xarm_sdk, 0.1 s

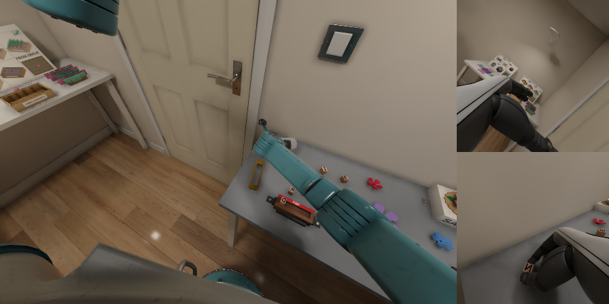R 668 -67 24, 58 17 -80, 28 -96 0, 6, tips 15 32 124, 15 62 125, 6 44 72. L 451 368 542, 93 35 -10, 35 -94 0, 96, tips 15 12 123, 21 -106 124, 4 -106 125. Base. Camera 141 20 560, 62 17 -77, 26 -96 0
right.set_servo_cartesian([667.5, -67.3, 24.4, 179.8, -37.2, 16.6])
right.set_gripper_position(54)
right.move_thumb(15.1, 31.9, 123.7)
right.move_index(15.4, 62.3, 124.7)
right.move_middle(6.3, 43.5, 71.5)
left.set_servo_cartesian([450.6, 367.5, 541.8, 180.0, -84.2, 20.5])
left.set_gripper_position(850)
left.move_thumb(15.1, 11.9, 123.1)
left.move_index(21.2, -105.6, 124.3)
left.move_middle(4.1, -106.2, 125.3)
base.move(0.0, 0.0, 0.0)

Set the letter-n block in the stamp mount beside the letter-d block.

right.set_servo_cartesian([664.3, -66.9, 42.4, 179.8, -37.2, 18.1])
right.set_gripper_position(0)
right.move_thumb(15.5, 40.3, 121.5)
right.move_index(16.6, 54.5, 122.5)
right.move_middle(6.3, 43.5, 68.5)
base.move(-0.3, -0.2, 0.0)
